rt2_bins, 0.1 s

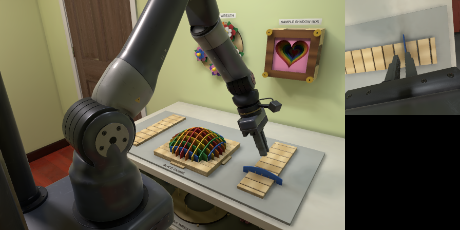R 504 -169 109, 5 -38 -93, -99 -13 0, 13. Base. Camera -180 -404 518, 69 61 -38, 64 -76 -5

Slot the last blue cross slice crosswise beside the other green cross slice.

0 127 125 120 128 128 121 224 128 128 128
